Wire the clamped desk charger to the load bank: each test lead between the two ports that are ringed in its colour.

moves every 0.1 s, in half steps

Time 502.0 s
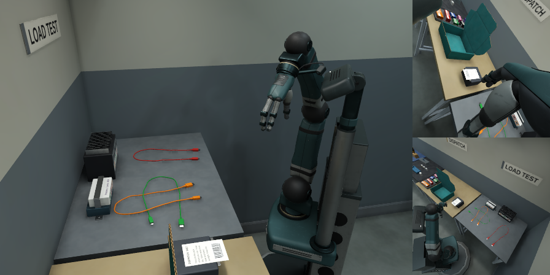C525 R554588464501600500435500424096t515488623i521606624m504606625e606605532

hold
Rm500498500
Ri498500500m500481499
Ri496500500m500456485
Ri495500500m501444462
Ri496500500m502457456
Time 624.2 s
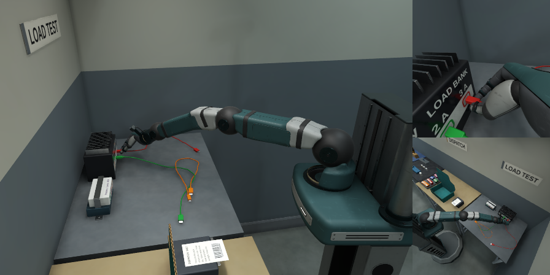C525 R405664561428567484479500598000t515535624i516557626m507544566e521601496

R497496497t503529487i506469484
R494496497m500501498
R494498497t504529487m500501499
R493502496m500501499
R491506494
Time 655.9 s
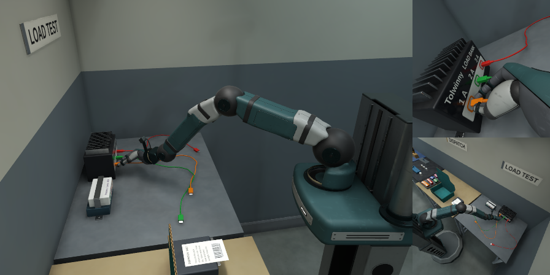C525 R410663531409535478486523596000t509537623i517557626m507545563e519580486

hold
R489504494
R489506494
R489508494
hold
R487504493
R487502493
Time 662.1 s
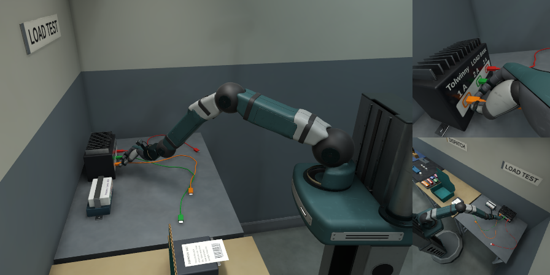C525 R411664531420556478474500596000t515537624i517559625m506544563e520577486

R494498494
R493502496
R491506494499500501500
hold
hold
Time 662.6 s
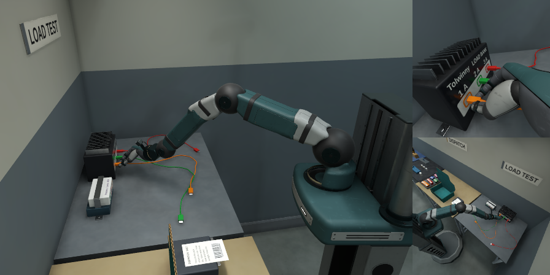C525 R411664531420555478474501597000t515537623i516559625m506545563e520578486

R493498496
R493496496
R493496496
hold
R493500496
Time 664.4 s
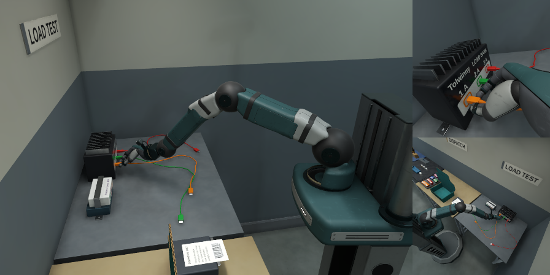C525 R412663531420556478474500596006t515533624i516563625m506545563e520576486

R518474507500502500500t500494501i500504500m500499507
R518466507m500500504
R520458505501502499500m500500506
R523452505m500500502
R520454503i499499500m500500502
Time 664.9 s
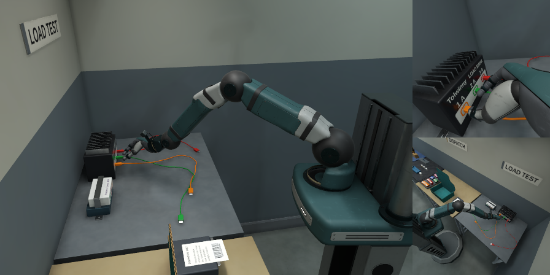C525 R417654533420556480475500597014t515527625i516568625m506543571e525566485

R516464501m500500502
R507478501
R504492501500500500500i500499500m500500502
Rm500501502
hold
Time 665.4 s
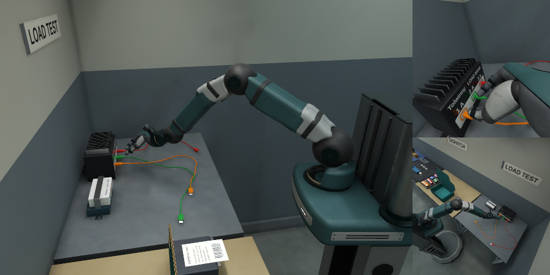C525 R419649533420557480476499597013t515527625i515567625m507543573e527562485

R501500501501498499500t500495500i500505500
R516494510511496491500t500488500i500512500
R533488524525490483500
R556482538542484471500i500508500
R571480547552478461500
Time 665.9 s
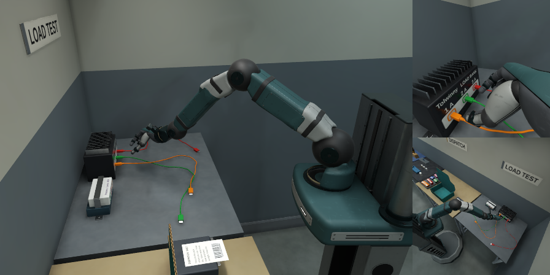C525 R426647538428568486469486594030t515516625i515578626m507544574e530558486

R584482554560472453500
R590488560563468447500
R593494563563466444500
R595496563562466443500
R595500563560464441500
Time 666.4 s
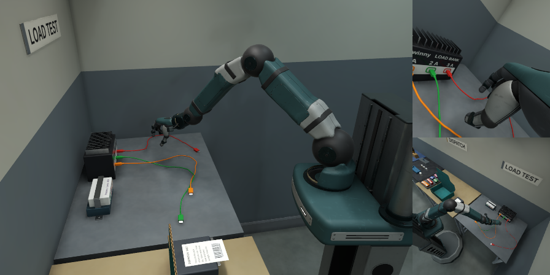C525 R450645554466593517433464565032t515515625i515579626m507544574e541548489

R595504563557462441500
R594516561555462441500
R590530560549464444500
R580548553543468450500
R567560543534472457500
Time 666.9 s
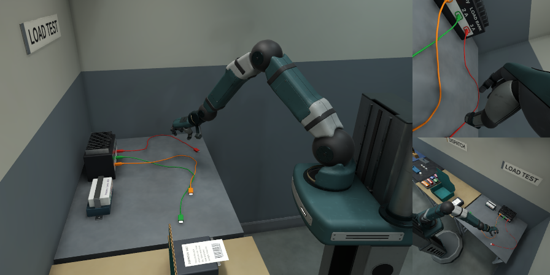C525 R475651570499584554404484524032t515515625i515579626m507544574e547546494

R551556533524480467500
R536542524517486477500
R521522513510492487500
R507508504
hold
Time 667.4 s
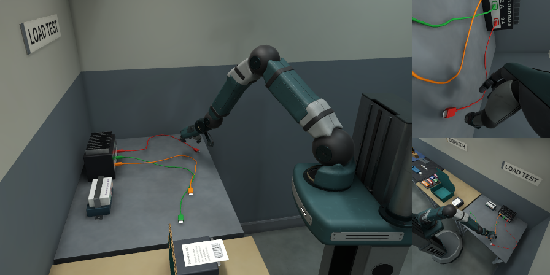C525 R483660576507575565401499512032t515515625i515579626m507544574e547551499

R500500500
R501502501
R504518516500502500500
R507534530501504499500
R507544538
R509544537501504499500
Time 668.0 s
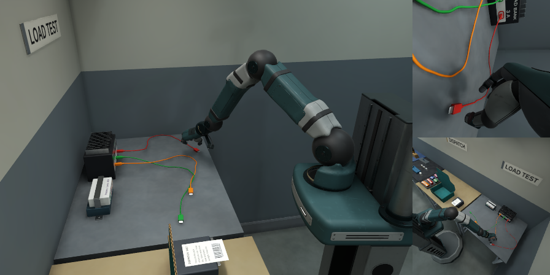C525 R484665581509575565401500514032t515515625i515579626m507544574e546556503

R506540528503502500500
R502534518
R490526510
R479518504500498500500
R465510496500494500500
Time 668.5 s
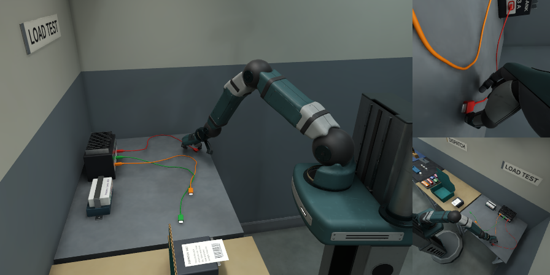C525 R483674585509574566401500514032t515515625i515579626m507544574e543564507

R453504491500492500500
R446502486500492500500t501500500
R445502488500492500500
R445502488500492500500
R446502486500492500500
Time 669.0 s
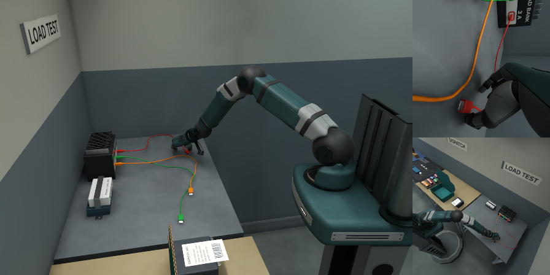C525 R470674583505574567400500507032t514514625i515579625m507544574e538568505

R449502486500494500500t502500500
R455502489500494500500
R473502493t502501500i501501500
R489502497
hold
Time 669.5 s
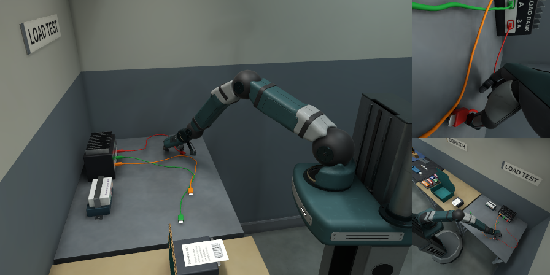C525 R461674581502574567400500503033t515513624i515579625m507544574e535572504

hold
R511500497503500500500i501502500
R525500497506498500500t502502500
R533498498508498500500i500501500
R533498498508498500500
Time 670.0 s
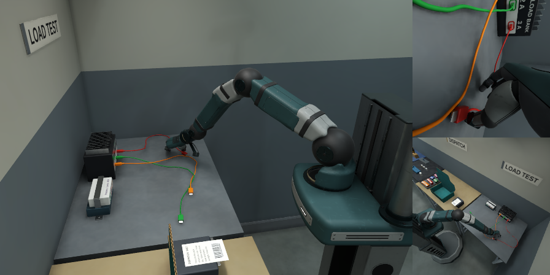C525 R465674581502572570400500502032t516515624i516581625m507544574e536569504

R531498494508498500500i499499500
R528498488506498500500t499499500
R521498481503498500500i500499500
R517502477i500499500
R512504476500498500500
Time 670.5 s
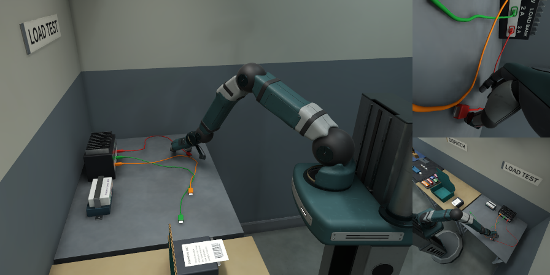C525 R471673577501568573400500501032t515515624i515580625m507544574e538565503

R511502477
R507502484
hold
hold
hold
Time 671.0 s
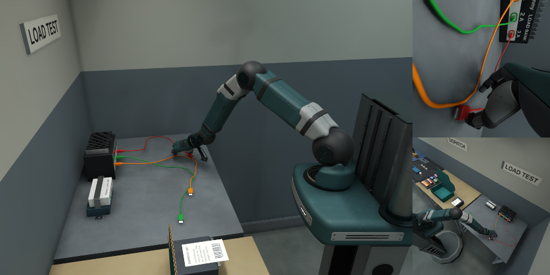C525 R472674574500568573400500500032t514515624i515579625m507544574e538564502

R500486500t501505500i500495500
R503472497
R511466486497502500500i500495500
R521468473493504501500t500503500i500497500
R528468463490504502500t501513498i501487498m500500498
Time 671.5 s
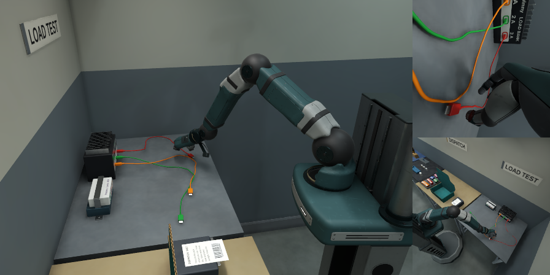C525 R475667570501571571400499502024t515520624i515574625m507544574e541557499

R531470460490506502500t500504499i500495499m499500500
R528476466490504502500t500499500i500501500
R522484474492504500500m500500501
R511492486
R504496496
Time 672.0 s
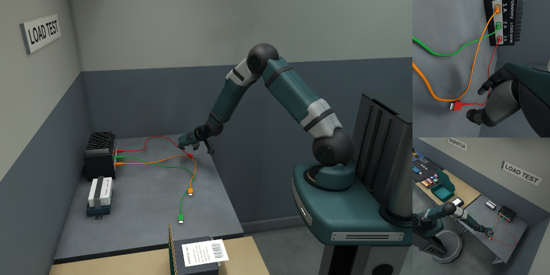C525 R481662563502575566400499505022t515521624i515572625m506544574e545549495

hold
hold
R499514516504500499500t500502500
R497528531507498499500t500501500
R496536538507498499500
R498534534507500499500
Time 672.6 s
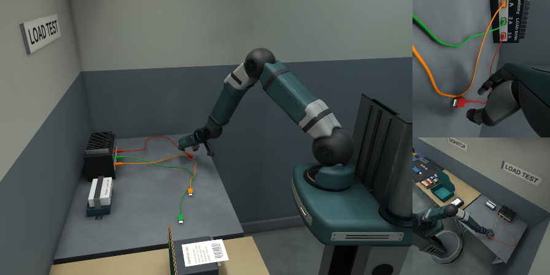C525 R480667568503573569400500504021t515522624i515572625m506544574e543554498

R499530524506500500500
R500526514
R503522503
R506516494
R510508484
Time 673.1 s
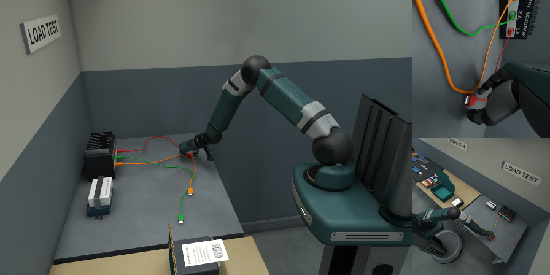C525 R481673571503571570400500505021t515522624i515572625m506544574e542559501

R510502479501498499500
hold
R501498496i500499500
hold
hold
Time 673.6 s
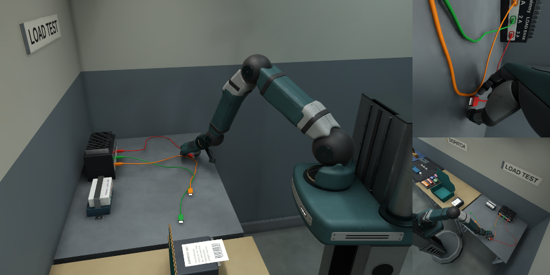C525 R482674568503571571400500504021t515522624i515572625m506544574e542558501

Rt500504500i500496500
hold
Rt500504500i500496500
Rt500504500i500496500
Rt500504500i500496500
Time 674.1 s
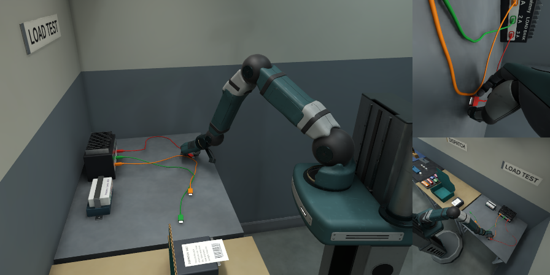C525 R482674568503571571400500504014t515527624i516567625m506544574e542558501

Ri500496500
Rt500504500i500495500
Rt500499500i500499500
Rt500504499i500496499m500500499
Rt500509498i501491498m500500497
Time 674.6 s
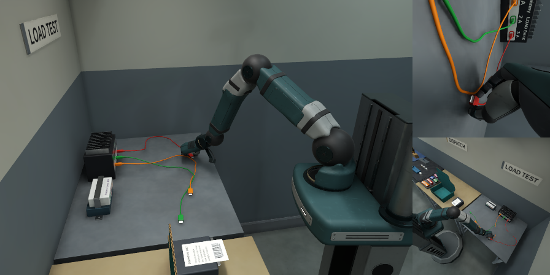C525 R482674568503571571400500504010t515529624i515564625m506544574e542558501

hold
Ri501493498m500500497
Ri501493498m500500497
Rt501507498m500500497
Rm500500497
hold
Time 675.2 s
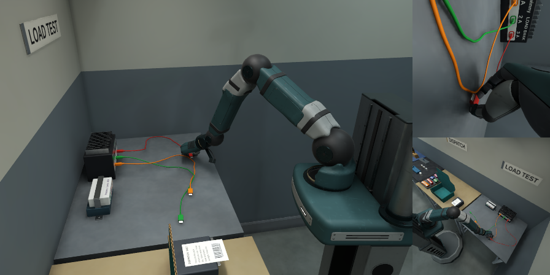C525 R482673568503571571400500504006t516532624i516562625m507544568e542558501

Rm500500497
hold
hold
Rt500506499m500500497
hold
hold
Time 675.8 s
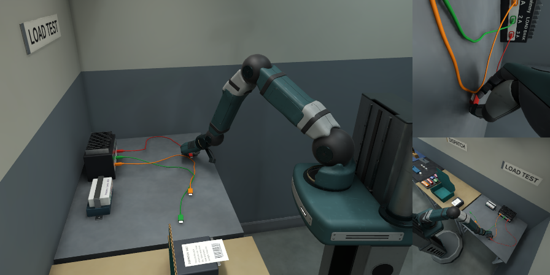C525 R482673568503571571400500504007t516531624i516562625m507544564e542558501

R501486501t500507498m500501499
R503472503
R501462501499502501500
R500458494496502501500
R494446477493500501500
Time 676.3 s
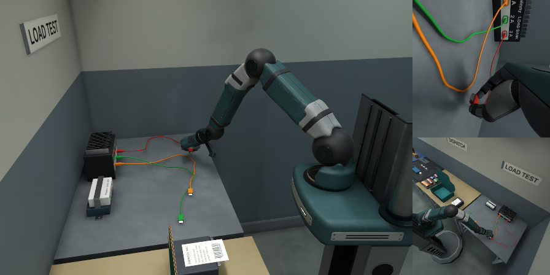C525 R482665568503572570400500504007t516532624i516562625m507545563e544553498

R490434462490500502500
R485428452489500500500
R484428448486500500500
R480434441483500500500
R478440431482500502500
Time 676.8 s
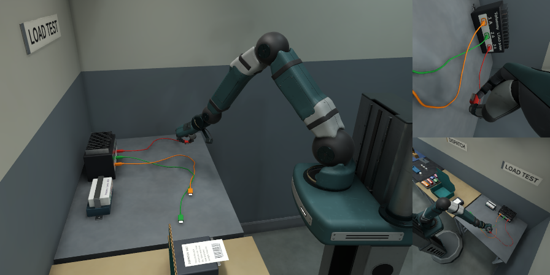C525 R478648554502580560400499504007t516532624i516562625m507545563e550539487

R471450418479502502500
R468458410476502502500
R464468403473502502500
R461474400473504502500
R459484399473506502500
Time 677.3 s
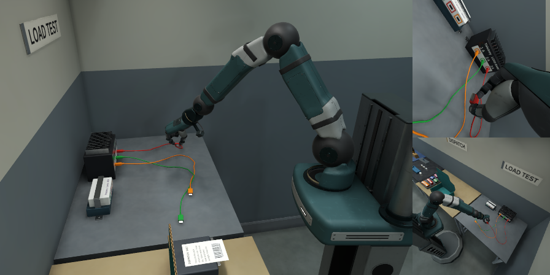C525 R470639529502591542400499507007t516532624i516562625m507545563e553532475

R459492399473506502500
R459502399475508503500
R461512400475508503500
R462522404475510503500
R462530407476512504500
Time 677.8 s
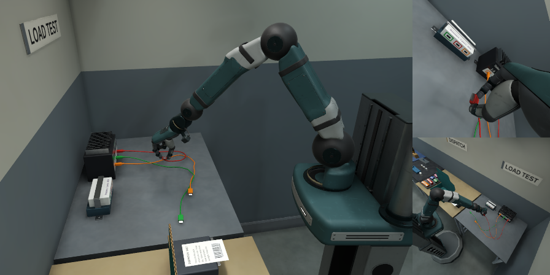C525 R460642504502598520401499515007t516532624i516562625m507545563e550532468

R464536408476512504500
R464542411477512503500
R467546420477512503500
R471552432480512503500
R475554448486510503500
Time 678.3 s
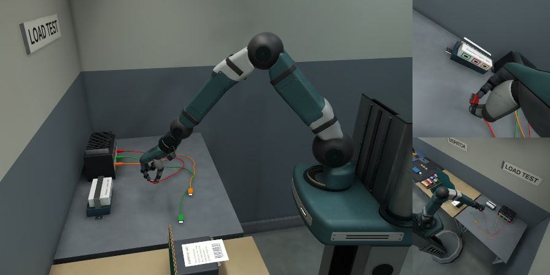C525 R452654484500600501403500525007t516532624i516562625m507545563e541537464

R481558462489508503500
R486560472492508503500
R488560480492506503500
R491550486494504503500
R494538492t499506499i501492498
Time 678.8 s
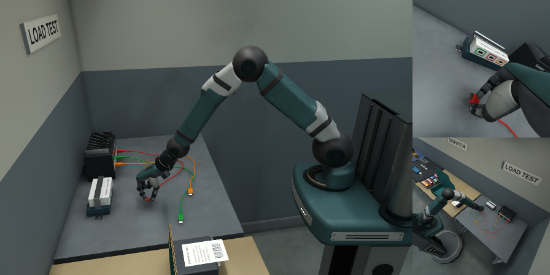C525 R448668478498600494405500531006t516532624i516562625m507545563e531546463

R497528494
R499526496
R499516496t500507498
hold
hold
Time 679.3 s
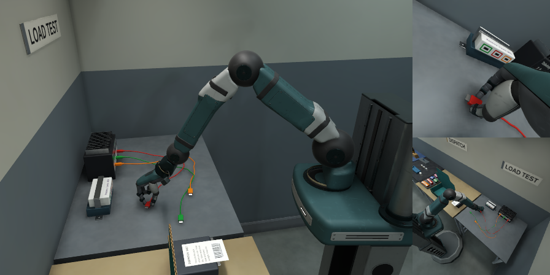C525 R448673477498600494405500530006t514532624i516561625m507545563e528549464

hold
Rt501505499i501495499
Rt500502500i500498500
Rt500499500i500501500
Rt500497500i500503500
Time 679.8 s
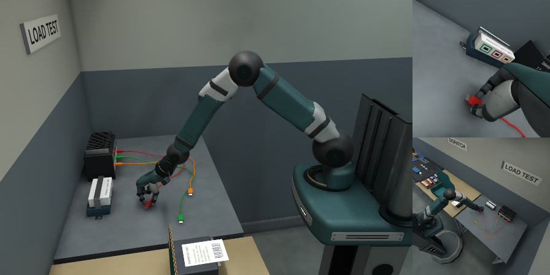C525 R448673477498600494405500530008t514531624i516562626m507545563e528549464

Rt500495500i500505500
Rt501487500i500513500m500499505
Rt501489500m500499506
Ri500508500m499500507
Rm499500506
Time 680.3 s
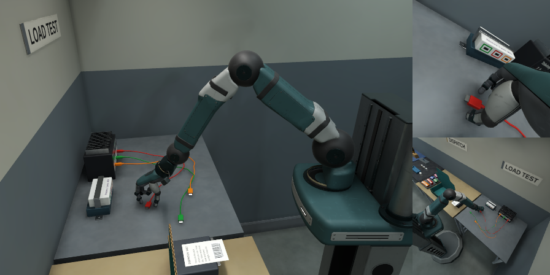C525 R448673477498600494405500530026t515519624i516575626m506544569e528549464

Rm500500505
R500496500
R500478503m500500502
R500458503
R503440503500502500500
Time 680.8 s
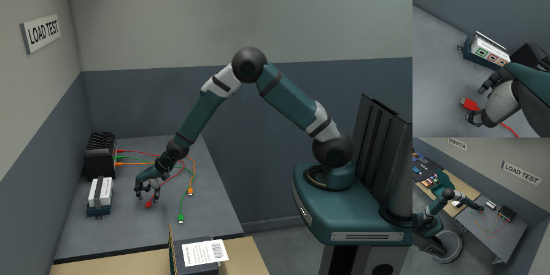C525 R448667477498600494405500531026t515518624i516575626m506544574e530546463

R509430503
R521428504500502500500
R535428504500502500500
R555428504500504500500
R571428505499506501500
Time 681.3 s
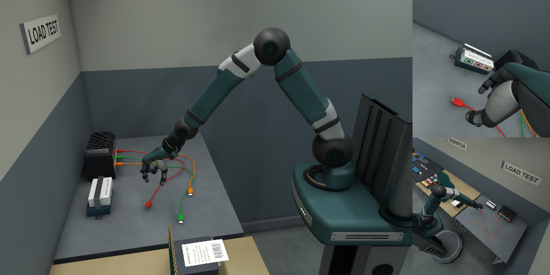C525 R457648478497600494406499533026t515518624i516575626m506544574e544534461

R578428506499508501500
R576428505499506499500
R572434504499506499500
R567440504500506500500
R552452504500504500500
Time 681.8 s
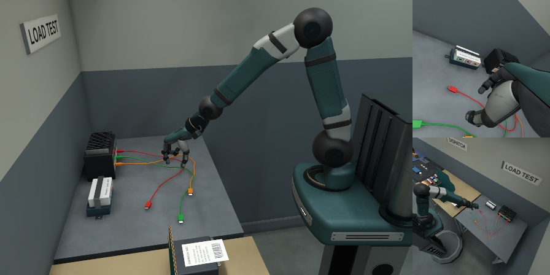C525 R476631479495600493408498539026t515518624i516575626m506544574e568522456

R538466504
R520482503500502497500
hold
hold
R499502501500500500500
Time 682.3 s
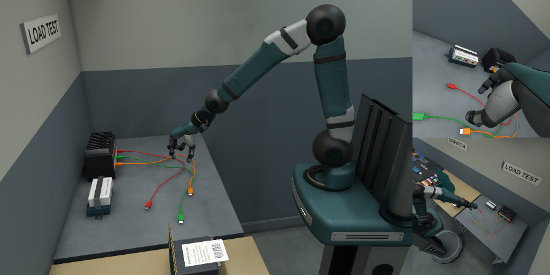C525 R479628479496600493408499540026t515518624i516575626m506544574e575520455

hold
hold
R507496521500506500500
R515492545500512500500
R523486573500518500500
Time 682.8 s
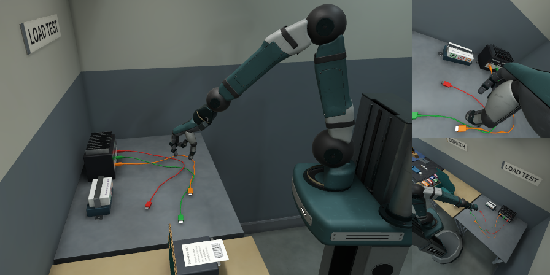C525 R481627485495600493411499545026t515518624i516575626m506544574e575520455

R529484590500522500500
R532484599500524500500
R531484594500522500500
R528488578500518500500
R520492556500514500500
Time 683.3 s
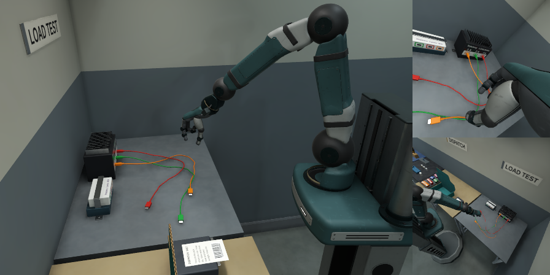C525 R488623506494600494421499561026t515518624i516575626m506544574e577520458

R512496534
hold
hold
hold
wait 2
B498500499
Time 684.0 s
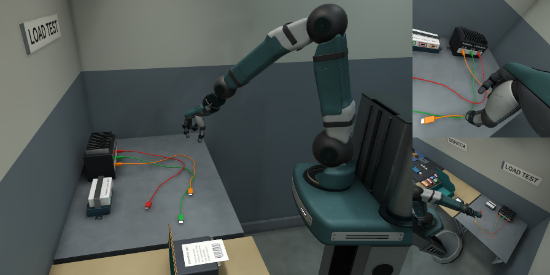C525 R489623509494600494422499562026t515518624i516575626m506544574e577520459

B490500497
B479500493
B468500490
B459501487
B450501484
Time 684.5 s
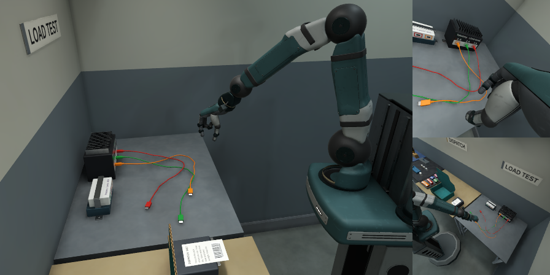C525 R506623513494600495424499565026t515518624i516575626m506544574e590520459

B442501482
B436501481
R503498500 B432501478
B430501477
R502500501500500500500 B430501477
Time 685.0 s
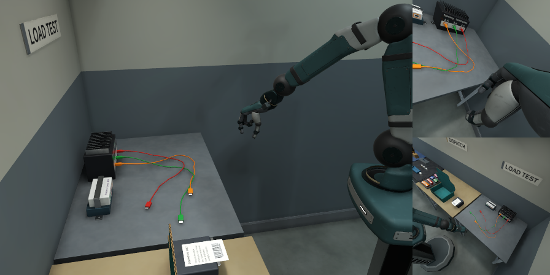C525 R545623519494600495429499571026t515518624i516575626m506544574e624520459

B431502477
B434502478
B439501481
R497500498 B446501484
B454501485
